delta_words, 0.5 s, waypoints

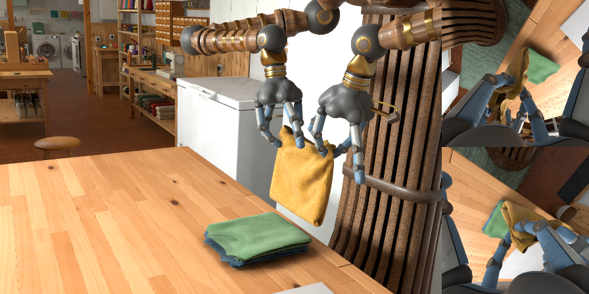R 183 331 1188, 15 97 -19, 23 -22 -95, 195, tips 0 -142 158, 12 -1 176, 0 120 173, -12 1 175. L 282 317 1058, -17 96 22, 20 25 -95, 195, tips 0 151 152, 13 -1 178, 0 -121 173, -10 1 176. Base. Camera 1440, 1 28 96, 100 -3 0

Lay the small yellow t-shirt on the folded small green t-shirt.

R right 1 down 17 away 2 cw 2t500500500i487501492r512499492 L left 4 down 14 near 1 cw 1t500500500i486502492m500500500r512499492 B500500500
